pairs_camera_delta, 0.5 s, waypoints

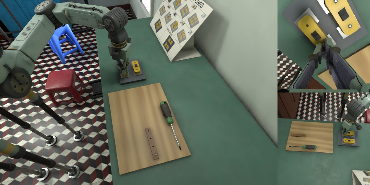R -76 -111 696, 3 58 81, 91 32 -27, 6. Camera 552, -2 -59 -81

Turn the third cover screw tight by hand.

position x=-2 y=+0 z=+1 rotation rx=+0.4 ry=+10.8 rz=+15.0 grip=-6
